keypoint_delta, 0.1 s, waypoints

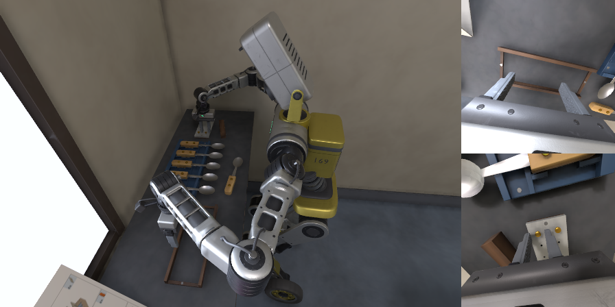R -158 753 1055, 0 100 0, -99 0 12, 27. L -182 670 409, 0 100 0, 13 0 99, 90. Base. Camera 792, -2 66 75, 100 3 0

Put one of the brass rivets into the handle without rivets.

R500504500500499499500499499 L501500500498500501498501501 B500500500
